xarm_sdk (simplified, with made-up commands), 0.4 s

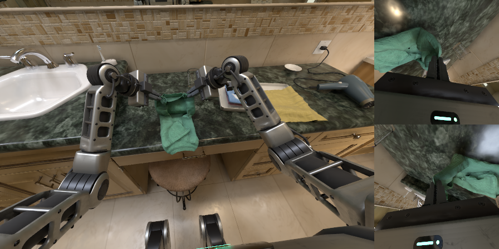R 570 -69 117, 44 56 -70, -80 -12 -59, 4. L 562 65 118, 48 -53 -70, 81 -5 59, 3. Base. Head -6 48. Camera 119 -8 432, 67 -7 -74, -10 -99 0
right.set_servo_cartesian([570.3, -69.1, 117.5, -139.7, 23.2, -63.0])
right.set_gripper_position(28)
left.set_servo_cartesian([562.2, 65.5, 118.0, 139.9, 23.7, 67.9])
left.set_gripper_position(25)
base.move(0.0, 0.0, 0.0)
head.move(-5.9, 47.9)

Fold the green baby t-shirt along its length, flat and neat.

right.set_servo_cartesian([623.2, -67.3, 90.5, -144.7, 20.2, -68.9])
right.set_gripper_position(23)
left.set_servo_cartesian([616.7, 68.1, 91.1, 144.5, 20.6, 73.7])
left.set_gripper_position(23)
base.move(0.0, -0.1, 0.0)
